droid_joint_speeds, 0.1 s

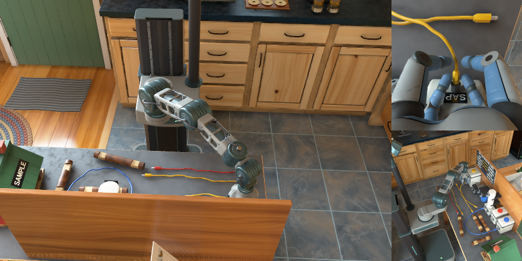R joints -2 -39 65 44 -1 71 -3, 625 360 57, -1 0 -100, 71 70 -1, 33, tips 0 -25 157, 25 0 158, 0 27 158, -26 0 158. Torso joints 591. Base. Camera 1458 169 1401, -68 0 -73, -1 100 1

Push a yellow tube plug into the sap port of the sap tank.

[0.07, -0.14, -0.21, 0.14, -0.01, 0.07, 0.08, 0.74, 0.000, 0.000, 0.000, 0.000, 0.000, 0.000, 0.000, 0.000, 0.000, 0.000, 0.000, 0.000, 0.000, -0.001, 0.000, 0.01]
